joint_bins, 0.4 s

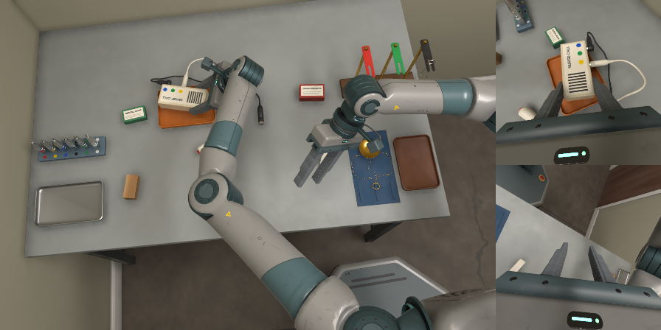R joints 75 -2 -75 88 -80 76 -111, 445 256 184, -39 47 -79, -16 81 57, 49. L joints 66 37 -70 65 -149 91 97, 778 516 48, 21 60 -77, 95 -33 0, 64. Torso joints 705. Camera 169 385 1227, 31 1 -95, -16 -99 -6

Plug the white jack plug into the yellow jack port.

128 128 128 128 128 128 128 98 128 127 119 126 129 124 134 107 127
